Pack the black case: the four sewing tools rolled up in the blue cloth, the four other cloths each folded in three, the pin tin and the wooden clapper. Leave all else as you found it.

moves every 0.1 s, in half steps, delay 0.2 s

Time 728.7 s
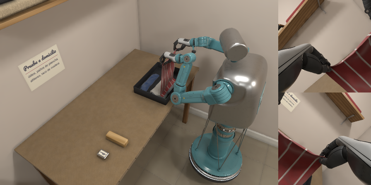C542 R560712601457585530430447549000t515541623i522553625m505552624e632719629 L531712558456585530570553452000t516463626i522450625m504452626e555750506

R468530522489500483500 L467530521489500483500e476484486
R466530523489500483500 L466530523489500483500e476482486
R466530523487500484500 L466530523489500483500e476478486
R466530523487500484500 L466530523489500483500e477476487
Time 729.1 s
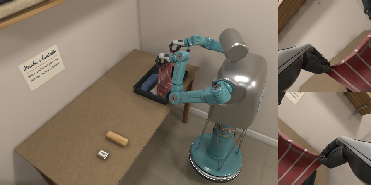C542 R554719605468592523424461552000t515541623i522553625m505552624e632720629 L525719563467592523575540448000t516463626i522450625m504452626e551748505

R467530524489500483500 L466530523489500483500e478474490
R467528524491500484500 L466528523489500483500e479474491
R467526521490498486500 L467528521489500483500e481472492
R470526521490500486500 L470526521490502486500e483472493
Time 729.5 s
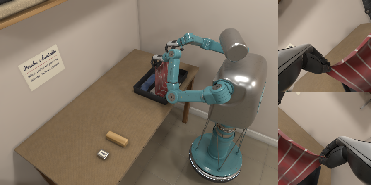C542 R547726610480597514420475555000t515541623i522553625m505552624e629720627 L518726567479597514580525445000t516463626i522450625m504452626e546743502

R472524520492500487500 L472524520492500487500e483472493
R473522518491500489500 L473522518493500488500e483472496
R476520515492500490500 L476518515493500488500e488476499
R480518513494500491500 L480516513495500489500e492478502
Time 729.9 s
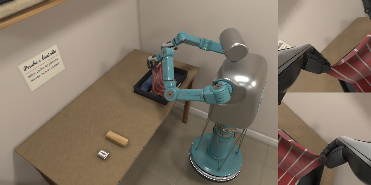C542 R541731614490599507418487556000t515541623i522553625m505552624e626720624 L512731571489599507582513444000t516463626i522450625m504452625e543736501

R483514511496500492500 L483514511496500492500e494482501
R489510509496500495500 L487512508496500495500e496486499
R494506506 Le496492499
L499502502
